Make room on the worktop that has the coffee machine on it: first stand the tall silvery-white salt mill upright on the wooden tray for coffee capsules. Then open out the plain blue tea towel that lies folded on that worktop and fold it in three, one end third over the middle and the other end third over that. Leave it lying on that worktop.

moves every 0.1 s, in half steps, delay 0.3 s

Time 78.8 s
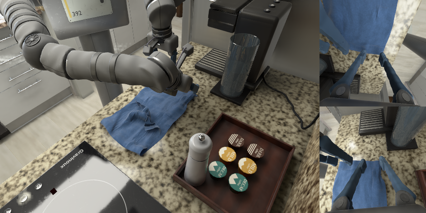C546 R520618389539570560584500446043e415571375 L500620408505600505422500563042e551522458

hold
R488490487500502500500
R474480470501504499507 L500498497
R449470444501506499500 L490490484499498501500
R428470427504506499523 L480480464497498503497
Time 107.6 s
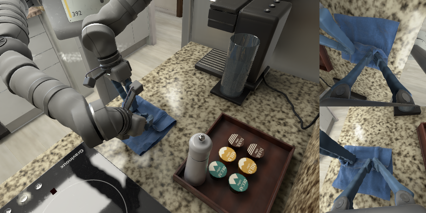C546 R485622355532571563589500454002e398567365 L471623368524596485433527569002e514521422

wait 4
R500498500500500500524 L500498500500500500524
R500496500 L500496500
R500494500 L500494500
R500494500 L500494500
R500494500 L500494500
R500492500500500500503 L501494501500500500509
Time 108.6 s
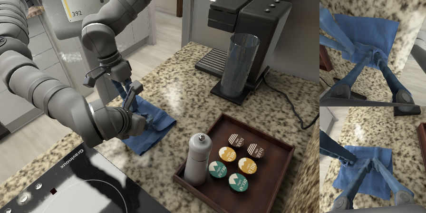C546 R485621355532571563589500454005e398567365 L471623368524596485433527569020e514520422

R499482496499506501500 L508486512498500510500
R497472497497512503504 L518478519497498523540
R494468514494520503500 L539476521495496538500
R493472537493526504503 L556482513495494549540
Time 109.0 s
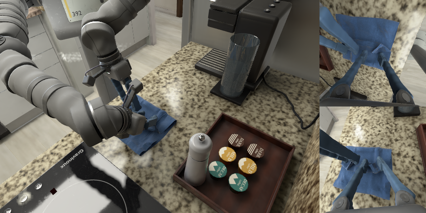C546 R485620355532571563589500454028e398567365 L471622369524596485433527569035e514520422

R491482561494528506500 L572492498493492554540
R494496575494528506500 L575502486494492552532
R497510561497520503500 L554518484495494538500
R500530547499512501500 L530528480497496523500
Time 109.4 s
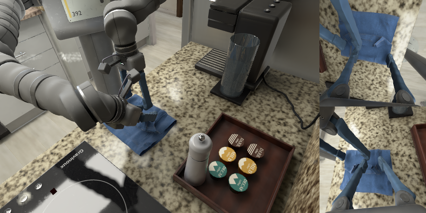C546 R484616358538574556583500444035e389566362 L477618371504598483427515567099e530522432

R501540521 L506538483e508530500
R501544510 L496540487
R499542501 L496540493
R497538497500500500521 L497536497
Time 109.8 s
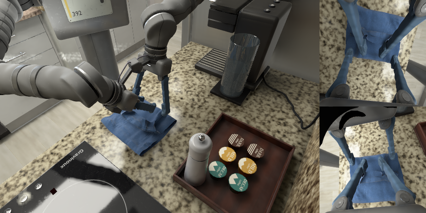C546 R484618367542576550576500435035e377570360 L485621369484597480424500565123e546533444

R492526491 L500524500
R488514484500500500540
R482506476500500500540
R477502470500500500540 L500508500
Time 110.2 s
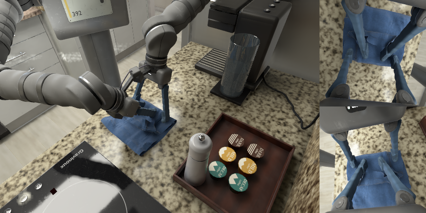C546 R484624368542576550576500435035e376574361 L485627368483597480424500565123e545537442

R474502467500500500540
R473502465500500500540
R473502465500500500529
R471502464
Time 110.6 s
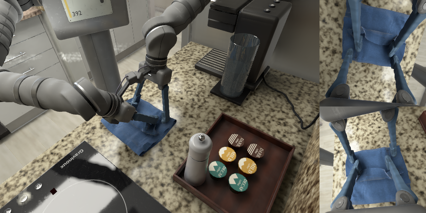C546 R481625364543576550576500435084e375575361 L485628368483597480424500565123e546537442

R470504462
R468504461
R467504460
R466502455
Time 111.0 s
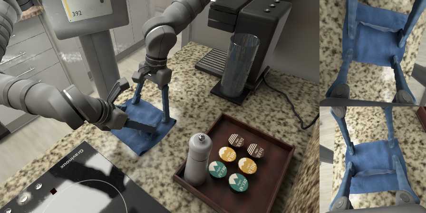C546 R475626357543576550576500435123e372574360 L485628368483597480424500565123e545537442

R463502452
R464500454
R467490460
R473476465
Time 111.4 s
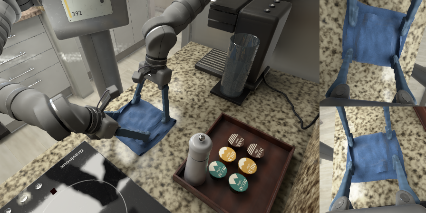C546 R470626350543575550576500435123e370572360 L485628368483597480424500565123e545537442

R479458475
R485448481
R490460490
R496476493
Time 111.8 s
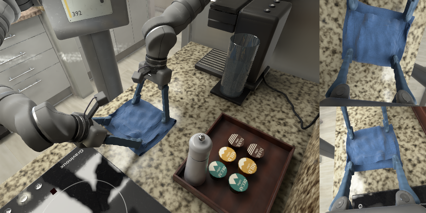C546 R465623344543576550576500435123e368569359 L485628368483597480424500565123e545537442

R499492499
hold
hold
R517500515496500496500
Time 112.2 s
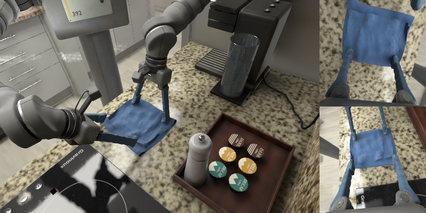C546 R464618343543576550576500435123e368566359 L485628368483597480424500565123e545537442

R532502528492500488500
R544504544488500484500
R547508546485500481500
R537518539489500486500
R522528529
